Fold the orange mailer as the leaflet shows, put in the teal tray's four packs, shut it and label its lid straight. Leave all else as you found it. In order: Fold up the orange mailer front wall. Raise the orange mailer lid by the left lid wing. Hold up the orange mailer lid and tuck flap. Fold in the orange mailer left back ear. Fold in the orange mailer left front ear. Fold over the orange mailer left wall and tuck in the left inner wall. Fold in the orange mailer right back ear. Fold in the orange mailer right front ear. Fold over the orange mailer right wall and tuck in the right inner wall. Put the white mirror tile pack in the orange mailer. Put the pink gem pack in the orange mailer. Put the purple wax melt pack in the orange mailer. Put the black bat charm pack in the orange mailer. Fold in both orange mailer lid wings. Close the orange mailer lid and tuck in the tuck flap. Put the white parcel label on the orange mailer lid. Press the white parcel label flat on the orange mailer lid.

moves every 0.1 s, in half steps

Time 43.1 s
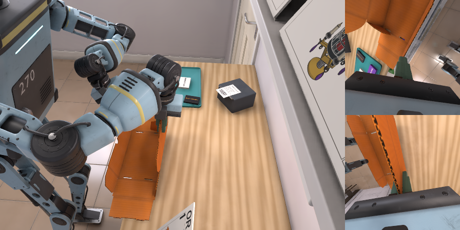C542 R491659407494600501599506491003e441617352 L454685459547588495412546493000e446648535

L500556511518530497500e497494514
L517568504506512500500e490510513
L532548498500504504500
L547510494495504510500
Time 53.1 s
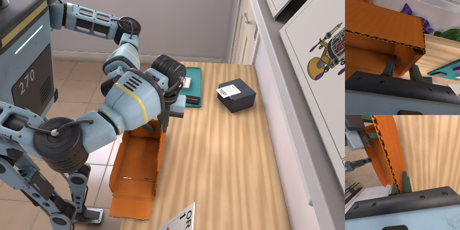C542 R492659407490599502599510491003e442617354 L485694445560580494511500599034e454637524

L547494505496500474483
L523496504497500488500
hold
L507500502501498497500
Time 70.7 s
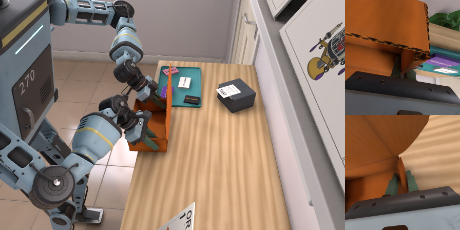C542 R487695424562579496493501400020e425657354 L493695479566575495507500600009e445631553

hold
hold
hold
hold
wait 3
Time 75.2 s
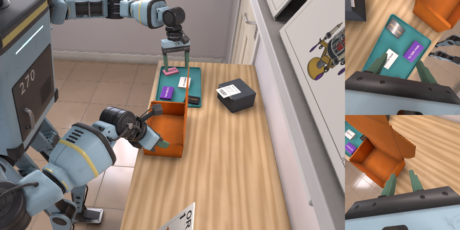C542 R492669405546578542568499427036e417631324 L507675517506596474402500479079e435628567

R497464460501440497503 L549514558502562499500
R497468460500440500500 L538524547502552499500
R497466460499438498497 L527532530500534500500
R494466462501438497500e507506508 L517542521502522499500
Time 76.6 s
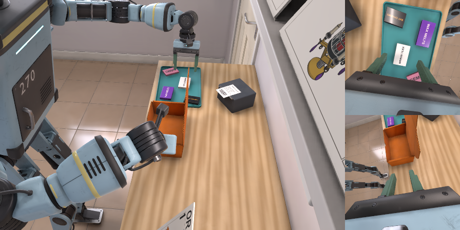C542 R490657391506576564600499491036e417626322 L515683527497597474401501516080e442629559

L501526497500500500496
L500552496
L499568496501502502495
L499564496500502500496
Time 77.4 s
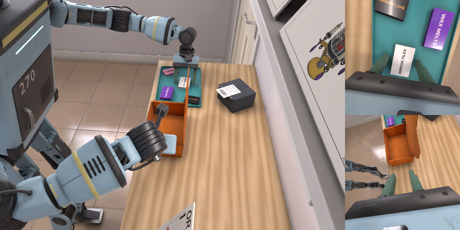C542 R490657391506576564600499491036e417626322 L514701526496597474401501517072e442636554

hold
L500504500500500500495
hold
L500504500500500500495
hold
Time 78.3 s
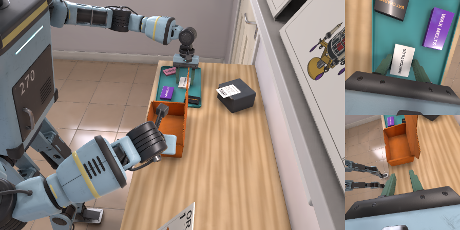C542 R490658391506576564600499491036e417626322 L514701526496597474401500517056e442636554

L500504500500500500495
hold
L500504500500500500495
hold
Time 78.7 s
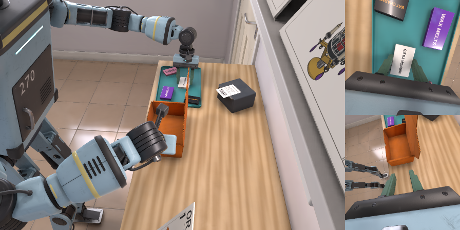C542 R490658391506576564600499491036e417626322 L514701526496597474401500517049e442636554

L500504500500500500495
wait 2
L500474500
L499440498
L500402494499494498500e497458525
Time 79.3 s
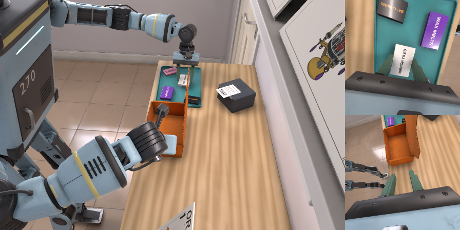C542 R490658391506576564600500491036e417626322 L514697526496597474401500517049e442634556

L492392484500484500500e494454528
L481412462501462502500
L472446438501440502500
L469472426500430500500
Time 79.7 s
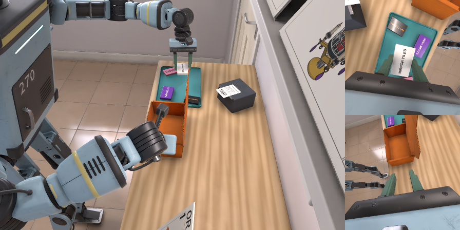C542 R490658391506576564600500491036e417626323 L511676518504597475401501489049e439628562

L469490426497426499500
L466500425498424501500
L466500425498424501500e501544480
L466502423498424501500e505570457
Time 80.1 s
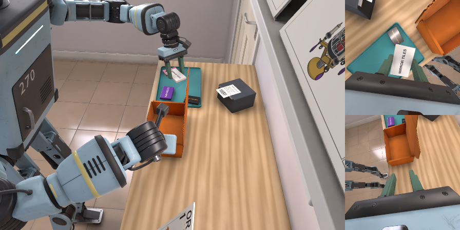C542 R490657391506576564600499491036e417626323 L504675501517597480422501438049e437633562

L464504424498420501500e512564448
L464498419500418500500
L462502409500422500500
L466502395500432500500
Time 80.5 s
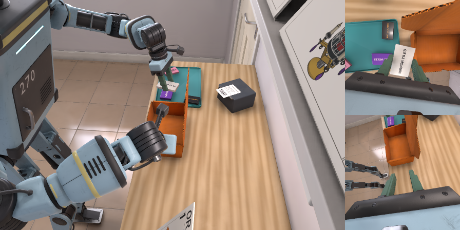C542 R490657391506576564600499491036e417626322 L496675483525596493470501405049e442644549

L475506381500458500500
L487506372500482500500
L493506367500494500500
L494512369
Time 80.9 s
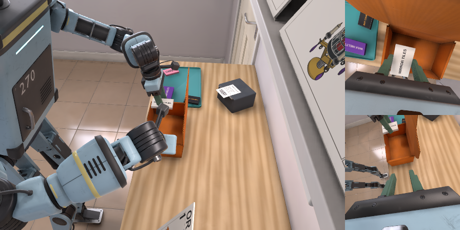C542 R490657391506576564600499491036e417626322 L492677456526597498490501401049e449647524

L496524379
L500542401e500502416
L505568442e491512454
L509586479e483526485
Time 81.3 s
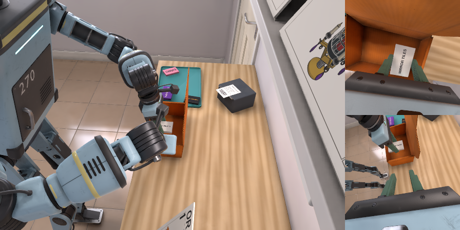C542 R490657391506576564600499491036e417626323 L492686435526597499490502401049e450648505

L509588496e482530498
L509570501
L504550500
L500532500498500501514
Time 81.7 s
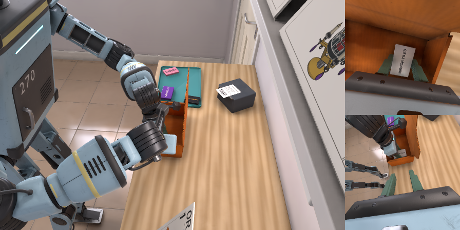C542 R490657391506576564600499491036e417626323 L493701434526597498490501401049e447653504

L500514500498500501512
L501510502
hold
hold
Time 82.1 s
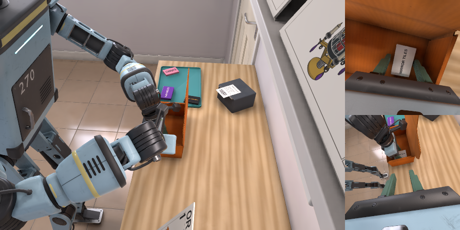C542 R490658391506576564600499491036e417626323 L493702434526597497490500401062e446654504

hold
L499482503
L497448503
L493406505
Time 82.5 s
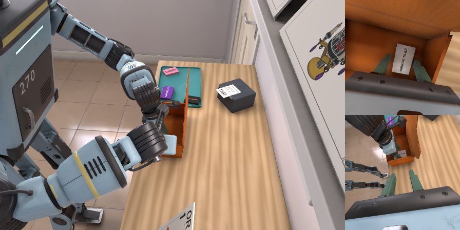C542 R490658391506576564600500491036e417626322 L493699434526597498490500401061e447653505

L486392518502500499503
L489410560e517472554
L498442604500498500503e506484592
L506472631e491496615
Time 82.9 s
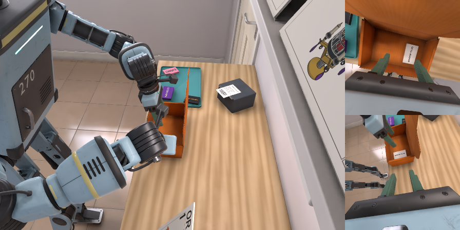C542 R490658391506576564600499491036e417626322 L491678446527596498490500400067e450647516

L507488639501500502500e478498620
L506494642501498502500
L507494639501494502500
L507498639501486502500
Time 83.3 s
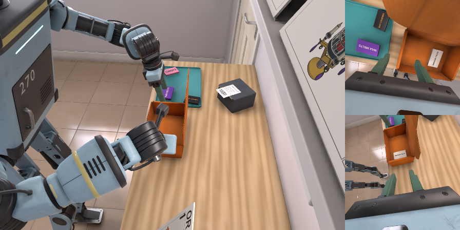C542 R490657391506576564600499491036e417626323 L493675476526596498492500400067e444647542

L508498641501476502505
L506500642500470500500
L505500640500468500496e445474586
L505500640503468501500e445468579
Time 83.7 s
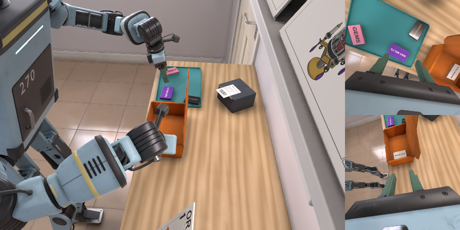C542 R490658391506576564600499491036e417626323 L494675507526597503513500401068e432643562

L507500639503468501500
L506504637500468500500
L504512632500470500500
L504536608500476500500
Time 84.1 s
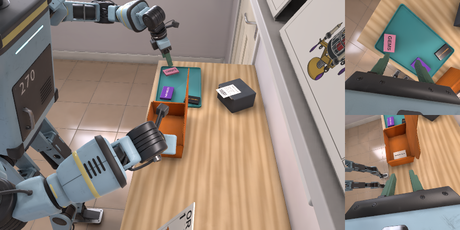C542 R490657391506576564600499491036e417626322 L495675534524597509533500406068e420636575

L503562580500482500500
L502572544500490500500
L500562515
L499536503
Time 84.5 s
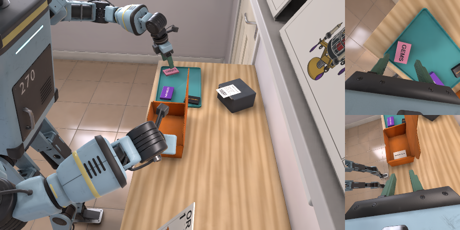C542 R490658391506576564600499491036e417626323 L495690549523597511544500410068e415638578

hold
hold
hold
L503522501500500500495
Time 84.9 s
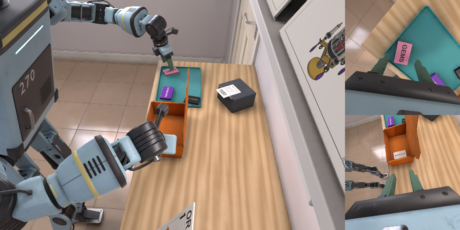C542 R490657391506576564600499491036e417626323 L496691549523597512544500410066e414639578

L505542502
L504546500500500500495
L502536499
L500522500
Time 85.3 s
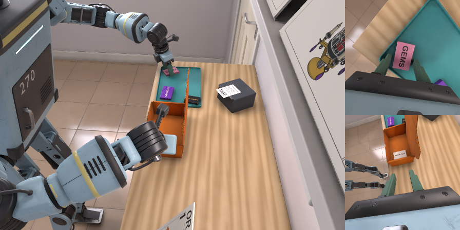C542 R490658391506576564600499491036e417626323 L496700549523597512544500410058e414642576

L500506500
hold
L500500500500500500495
L500500500
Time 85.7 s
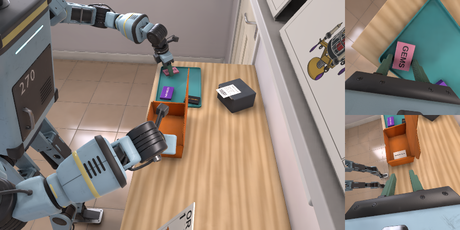C542 R490657391506576564600499491036e417626323 L496700549523597512544500410053e414642576

L500500500500500500495
hold
L500500500500500500495
hold
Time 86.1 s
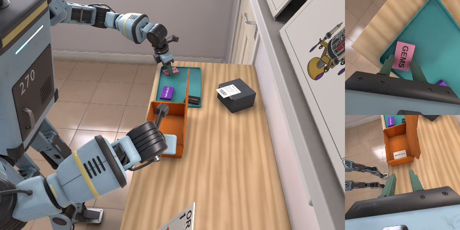C542 R490658391506576564600499491036e417626323 L496700549523597512544500410044e414642576

L500500500500500500495
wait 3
L500470500e503482507
L499438498
L499406492500502500500
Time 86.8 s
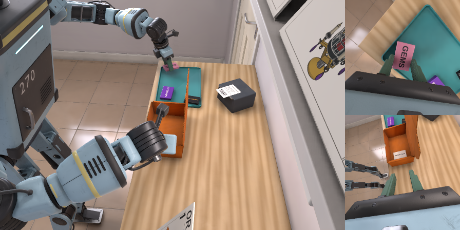C542 R490657391506576564600499491036e417626323 L496691549524597511544500410044e415639578

L497396475501506502500
L496410439501514502500
L492442398500522500500
L488472371500528500500
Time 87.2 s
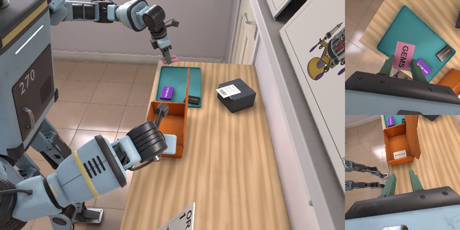C542 R490658391506576564600499491036e417626323 L495676536524597509534500406044e421637575

L487492361500532500500
L488502359500532500500e557528437
L487502357500532500500e558524430
L488502359500532500500
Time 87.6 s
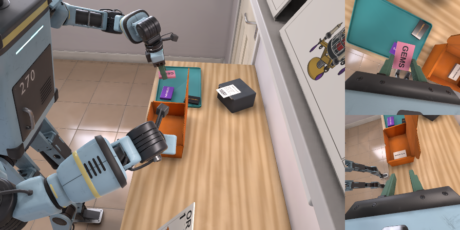C542 R490658391506576564600499491036e417626322 L492675501526597503508501400044e433643561

L486502359500530500500
L488504361500524500500
L494508363497518499500
L500522373497510499500
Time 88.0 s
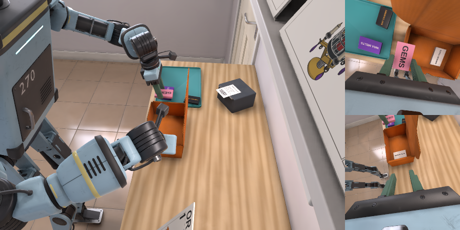C542 R490658391506576564600499491036e417626322 L490677471526597498491500400044e444648541

L505536391
L509562430
L511582468e491524476
L509584490e485522495
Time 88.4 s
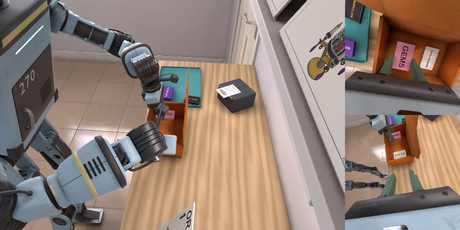C542 R490658391506576564600499491036e417626322 L492691458526597498491501400044e446652527

L509572501
L505554502
L501536502500500500514
L501516502500500500512
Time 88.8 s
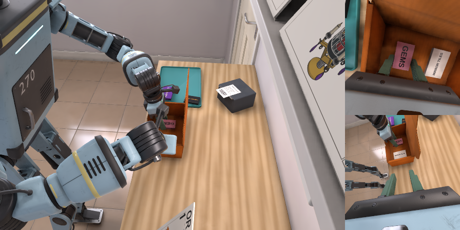C542 R490658391506576564600499491036e417626323 L493701458526597498491500400046e443656526

hold
hold
hold
hold
L497468499
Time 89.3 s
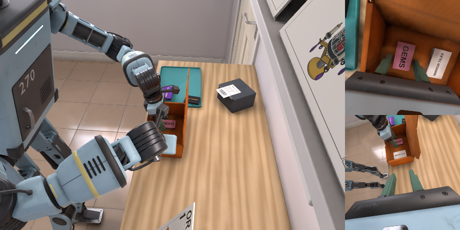C542 R490658391506576564600499491036e417626323 L493701458526597498491500400056e443656526

L494432502500500500504
L489400515
L483392534500502500504
L489416577500506500500
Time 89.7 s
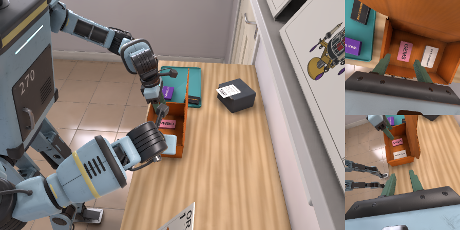C542 R490658391506576564600499491036e417626323 L490682461527596497490500400064e446651530

L496454617503516501500e479468605
L504480614503542501500
L510490586501570502500
L511498562501584502500
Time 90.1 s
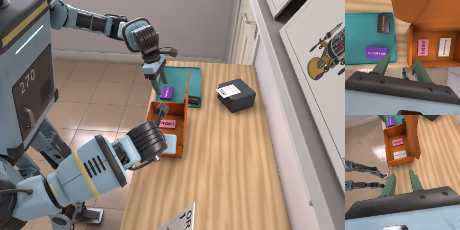C542 R490657391506576564600499491036e417626323 L491675483524597490460501408064e440644552

L512498553500588500505
L511498551500590500500
L510498552500590500497
L508500553500590500500
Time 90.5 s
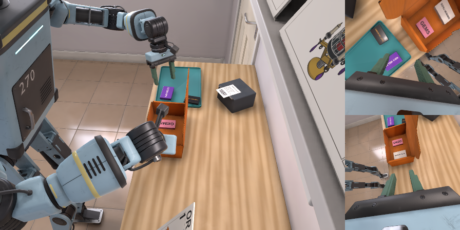C542 R490658391506576564600499491036e417626323 L493675495513596477412500453067e435638562

L507506551500588500500
L507534546500580500500
L507562540500566500500
L503574525502540499500
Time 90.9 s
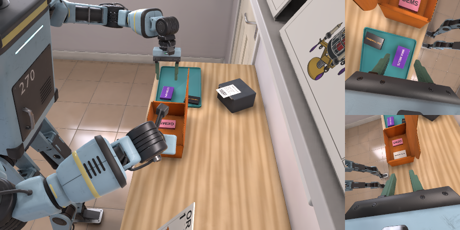C542 R490658391506576564600499491036e417626323 L495682505497596473400500510066e434637564

L501566508502516499500
L498540501
L500512500
hold
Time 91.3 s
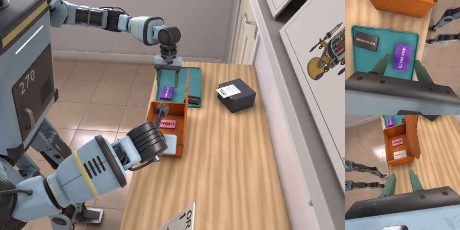C542 R490657391506576564600499491036e417626323 L495691506496597474401500517066e433640563

hold
L500500500
hold
L499512498500500500495
L497532499
L497544499500500500495
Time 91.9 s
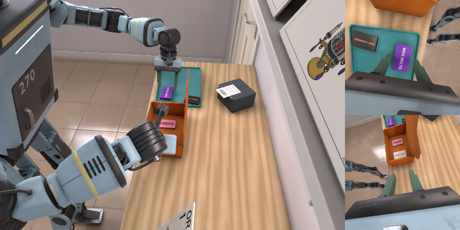C542 R490658391506576564600499491036e417626323 L495694506496597474401500517061e433642562

L499542498500500500497
L499528498
L499512498
L500504500
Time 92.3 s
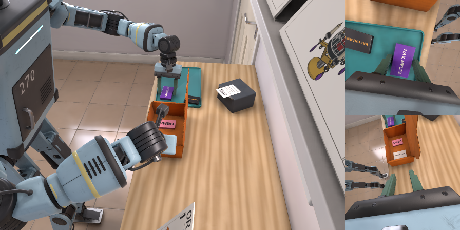C542 R490658391506576564600499491036e417626323 L494700506496597474401500517058e432644561

hold
L500500500500500500495
hold
L500500500500500500495
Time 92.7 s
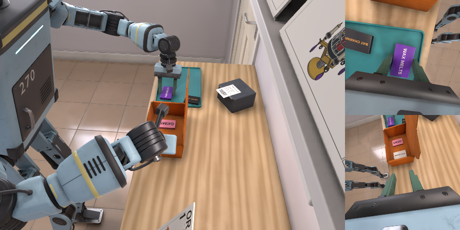C542 R490658391506576564600499491036e417626323 L494700506496597474401500517053e432644561

L500500500
L500500500500500500495
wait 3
L500468500
L500432500
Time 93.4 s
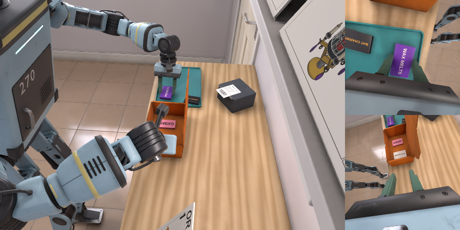C542 R490658391506576564600499491036e417626323 L494700506496597474401500517049e432643562

L500400496500490500500e510460515
L499388487500478500500
L499412470500452500500
L498450456500428500500
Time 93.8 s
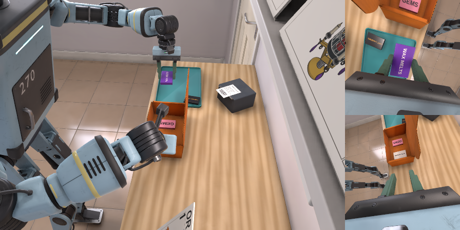C542 R490657391506576564600499491036e417626323 L494677503502597474400501498049e434636564

L497482448500416500500
L499496447498412501500
L499502447498410501500
L497502449500410500500
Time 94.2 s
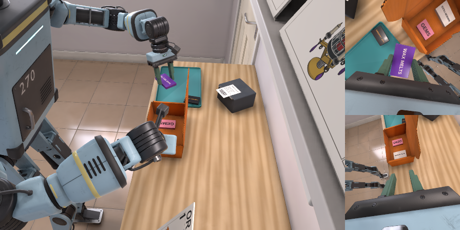C542 R490658391506576564600499491036e417626322 L494675491517597480422500437049e437639559

L496502450500412500500
L494502446500414500500
L492504426500422500500
L493506400499438498500
